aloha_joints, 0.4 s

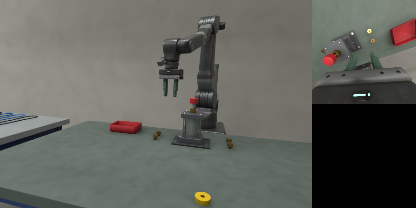R joints 16 12 97 0 71 1, 394 -162 220, 1 -1 -100, -28 -96 0, 40. Torso joints 446. Base. Camera 1301 32 300, -95 -28 -14, -28 96 3
[0.272, 0.205, 1.696, -0.004, 1.232, 0.018, 0.37, 0.446, 0.000, 0.000, 0.000]

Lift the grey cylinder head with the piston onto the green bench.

[0.018, 0.152, 1.648, 0.002, 1.343, 0.045, 1.00, 0.446, 0.000, 0.000, 0.000]
